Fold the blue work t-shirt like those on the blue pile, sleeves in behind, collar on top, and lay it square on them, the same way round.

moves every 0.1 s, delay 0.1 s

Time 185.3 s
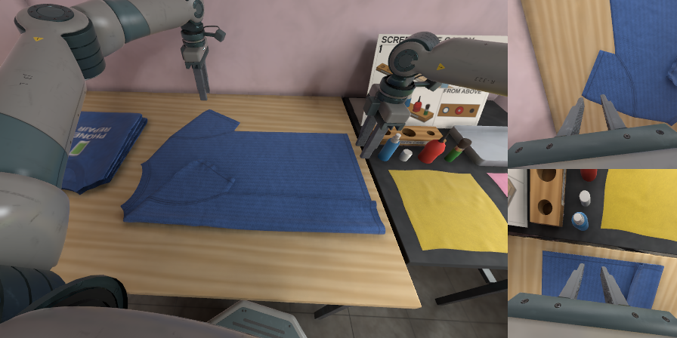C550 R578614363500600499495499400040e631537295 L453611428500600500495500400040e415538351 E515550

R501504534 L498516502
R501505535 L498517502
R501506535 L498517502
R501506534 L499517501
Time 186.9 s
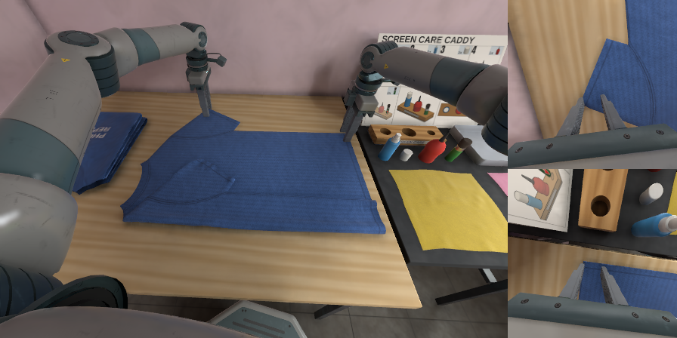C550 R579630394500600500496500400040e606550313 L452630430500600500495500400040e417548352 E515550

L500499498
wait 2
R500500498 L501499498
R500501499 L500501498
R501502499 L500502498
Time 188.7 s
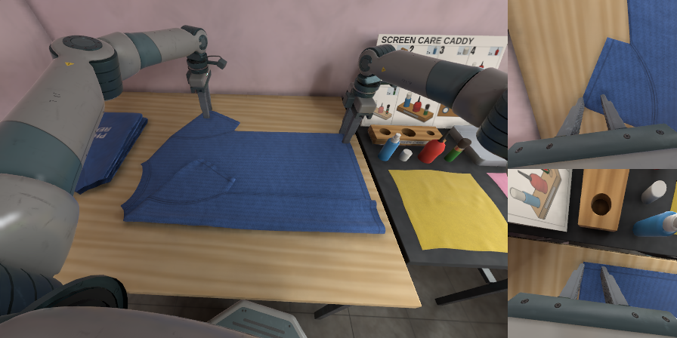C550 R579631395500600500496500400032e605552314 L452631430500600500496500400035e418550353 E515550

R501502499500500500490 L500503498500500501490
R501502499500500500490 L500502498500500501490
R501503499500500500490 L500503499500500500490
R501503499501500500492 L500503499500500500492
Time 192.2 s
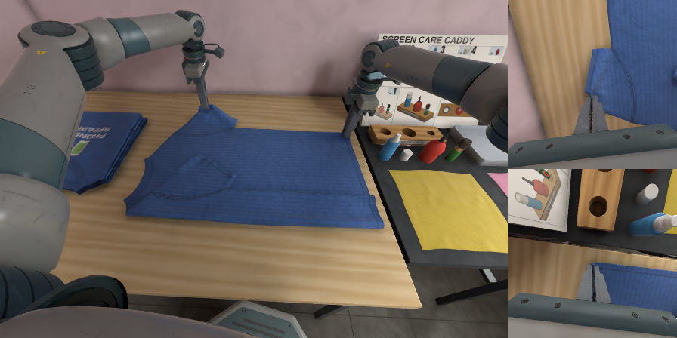C550 R579628393500600500495500400004e607550313 L452620426500600500495500400003e411544351 E515550

R500489494502500500500 L500472483502499500500e484482492
R500489493504500500500 L499471480504500500500e479482491
R500488492505500500500 L500470477504500500500e478481489
R500488491505500500500 L499470475505500500500
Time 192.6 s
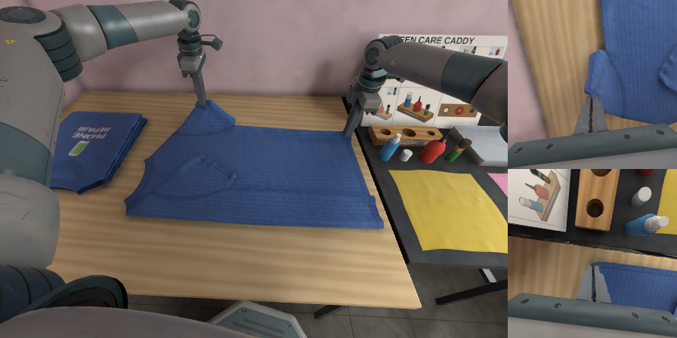C550 R579625392500600503495503400004e610548311 L452612420500600503496503400003e405538348 E515550

R501488489505500500500 L500470472505500500500
R500489488505500500500 L499470470505500500500
R500489487506500500500 L499472468505500499500
R500490486506500500500 L499474466505500499500
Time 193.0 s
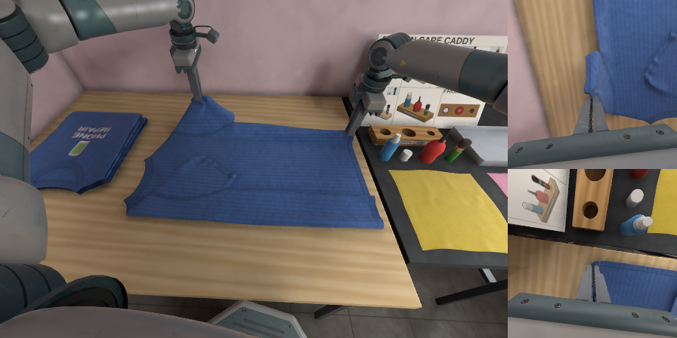C550 R579621389500600509495508400004e616545307 L451603412500600509496509401003e395532343 E515550

R500491485506500500500 L499477464505500499500
R499492484506500500500 L499479463505500500500e477489483
R499492483507500500500 L499482462505500500500e478490483
R500492482507500500500 L499484460505500500500
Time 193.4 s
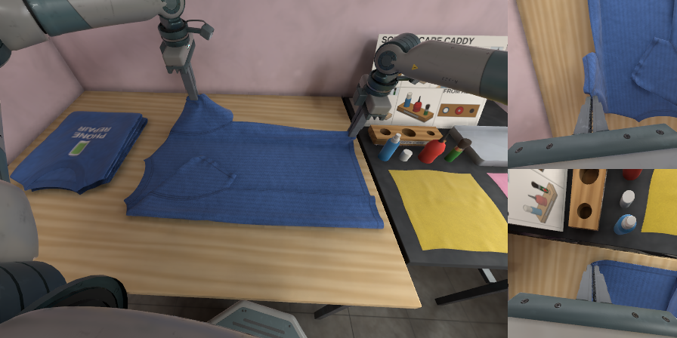C550 R579619385501599515495515401004e623542303 L451596401500599515496515401003e386528337 E515550

R500492482507500500500 L499485458505500500500
R500493481507500500500 L498487456505500500500
R499495481507500500500 L498490456504500500500
R499497481507500500500 L499494456503500500500
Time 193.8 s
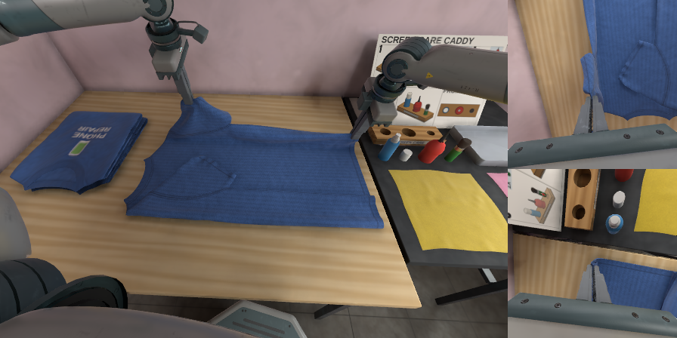C550 R579616379501597523495523403004e629540297 L450591388501598522496522402003e378526330 E515550

R500499482508500500500 L499499456502500500500e483500486
R500500483508500500500 L499504455e484501487
R500501483508500500500 L498507455e486502488
R499502483508500500500 L498510455e486504489
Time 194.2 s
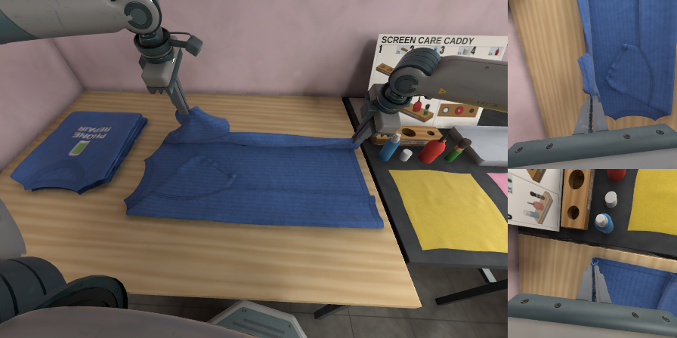C550 R579616374501595531495531405003e635540292 L450591374501597524496524403003e372526325 E515550

R499503484508500500500 L498512457
R499504485508500500500 L499514459
R499505486508500500500e509503489 L499515462499500500500
R499505486507500500500e508503490 L499517465498500500500
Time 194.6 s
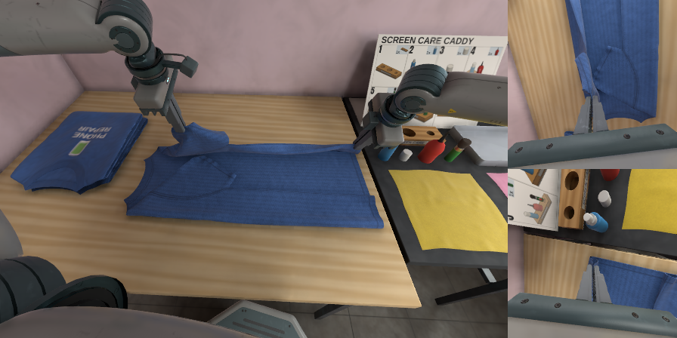C550 R578617369501592540495540408003e640542287 L449595361501597524496524403003e367527322 E515550

R500506487507500499500e508506491 L499519467
R499506488507500500500 L499522470497500500500
R500508489506500500500 L499524472
R500508489506500500500 L499526474497500500500
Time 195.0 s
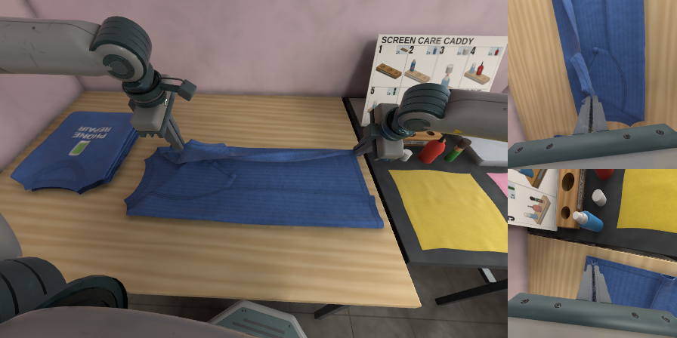C550 R578620366502588547495547412003e643543283 L449602351501598522496522403003e365530321 E515550

R500508490506500500500 L499526476
R499508490506500499500 L499526478498500500500
R499508492506500499500 L499525479498500500500
R500508493506500500500 L499525481497500500500
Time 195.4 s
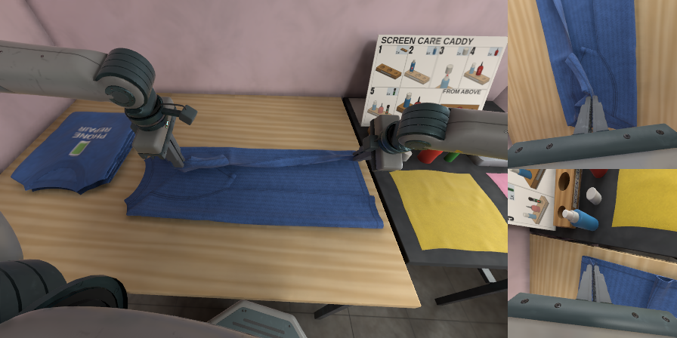C550 R578623363502585552496552415003e645547281 L448611344500598520496520402003e365534321 E515550

R500507493506500500500 L499524484497500500500
R500507493505500500500 L500524485497500500500e502509504
R499507494505500500500 L500523487498500500500e502508504
R500507495505500500500 L500522488498500500500
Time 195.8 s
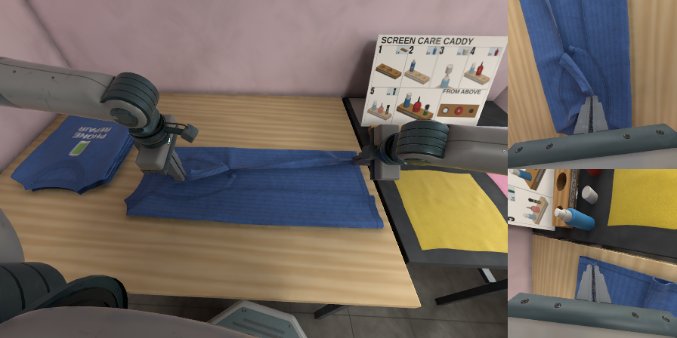C550 R578625361502582557496557418003e646551279 L448619339500599516496516401003e364538321 E515550

R500507495504500500500 L500520490498500500500
R500505496504500500500 L500518491498500500500
R500503497 L500513493
hold
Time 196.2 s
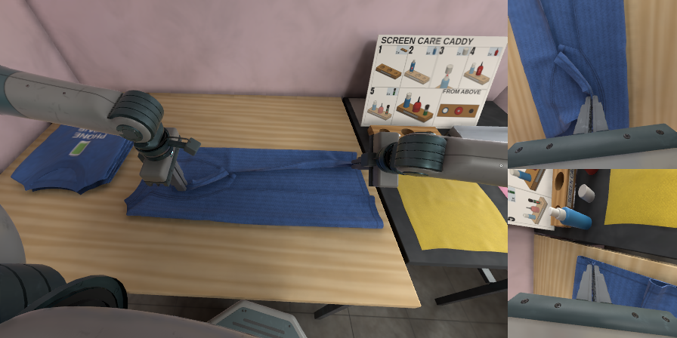C550 R578628360502579561496561421003e647554277 L448626336500599514496514401003e365541323 E515550

R500500499
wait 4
L500499500
hold
hold
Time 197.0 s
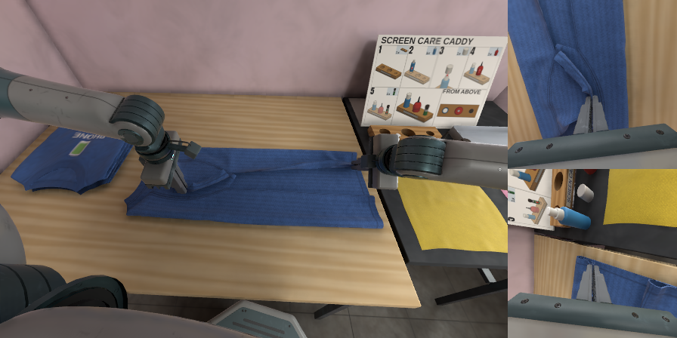C550 R578628360502579561496561421004e648555277 L448627336500599514496514401003e365542323 E515550

hold
hold
R500498499500500500526 L499499499500500500526
R500497499499500500500 L499499499499500500500
R500496498
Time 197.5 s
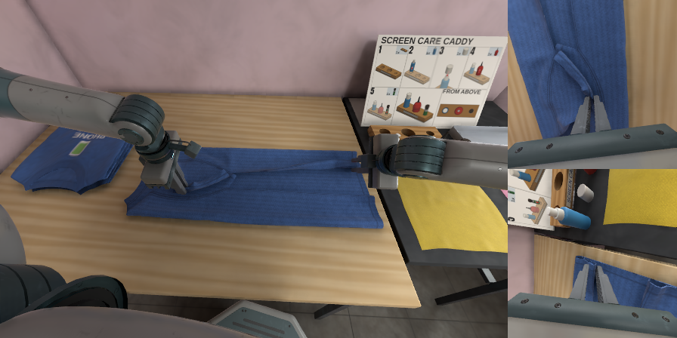C550 R578628360502579561496561421029e647555277 L448627336500599514496514401024e365542323 E515550

R500497498498500499500 L500499499499500500500
R500496498498500499500 L500499499499500500500
R500496498497500500500
R500496497 L500499498498500500500
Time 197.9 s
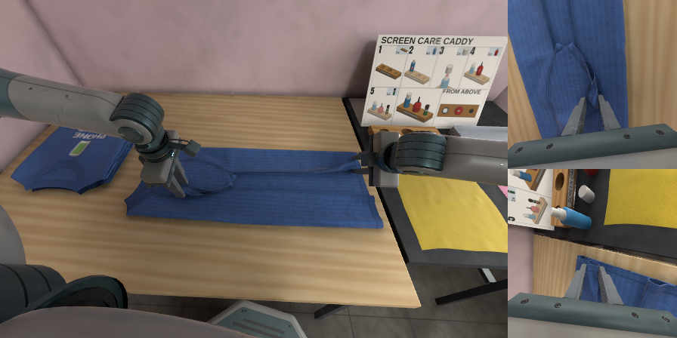C550 R578627359503580560496560420029e647553278 L448627336500599512496512401029e365542322 E515550

R501497497497499500500
R501499496492499500500e496487506 L500499497496501500500e502500501
R501501494486500500500 L500499495495501500500e502498501
R500502493482500501500 L500500493493500500500
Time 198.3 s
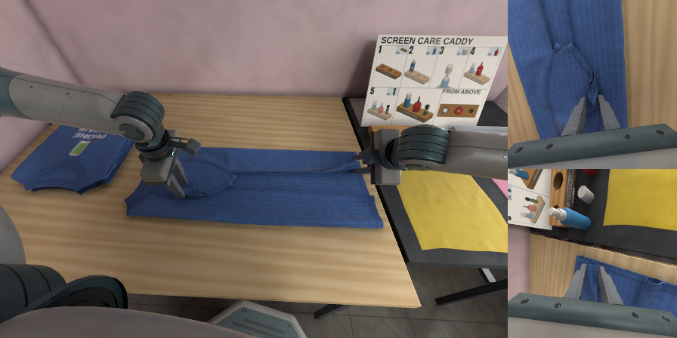C550 R578626359503584555497555417030e647551278 L448627335500600509496509401029e365542323 E515550

R499502491479500501500 L500501491492500500500
R499502490478500501500 L500502490491500501500
R499501489478500501500 L500501489491500501500
R499501487481500501500 L499501487492500501500
